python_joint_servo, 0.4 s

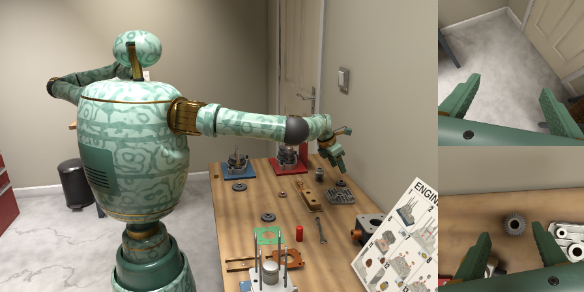R joints 81 70 -86 80 85 -72 -103, 551 -564 82, 32 -27 -91, -64 -77 1, 54. L joints 46 96 -23 126 -123 72 16, 483 413 306, 70 -3 -72, -4 -100 -1, 79. Torso joints 298. Base. Camera -711 -937 691, 74 56 -37, 59 -81 -6
right.servo_j([1.421, 1.226, -1.503, 1.391, 1.482, -1.264, -1.796])
right.gripper.move(0.054)
left.servo_j([0.795, 1.669, -0.406, 2.199, -2.149, 1.252, 0.286])
left.gripper.move(0.079)
torso.move(0.298)
base.move(0.000, 0.000, 0.000)

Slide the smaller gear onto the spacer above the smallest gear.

right.servo_j([1.390, 1.204, -1.510, 1.358, 1.442, -1.227, -1.761])
left.servo_j([0.795, 1.669, -0.406, 2.198, -2.150, 1.253, 0.286])
